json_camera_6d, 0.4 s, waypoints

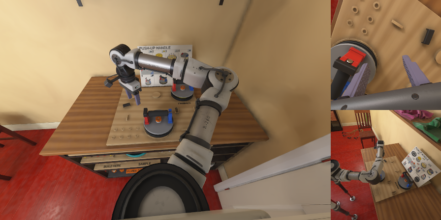R -166 -56 582, 0 67 74, -74 -50 45, 62. Base. Head -4 49. Camera 568, 0 -66 -75
{"arm": {"position": [-0.166, -0.056, 0.582], "rotation": [-0.675, 0.546, -0.495, -0.738, -0.503, 0.451], "gripper": 0.062}, "base": [0.000, 0.000, 0.000], "head": [-0.071, 0.848]}

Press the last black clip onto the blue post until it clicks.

{"arm": {"position": [-0.224, -0.065, 0.655], "rotation": [-0.066, 0.746, -0.663, -0.998, -0.053, 0.040], "gripper": 0.062}, "base": [-0.001, 0.000, 0.000], "head": [-0.070, 0.847]}
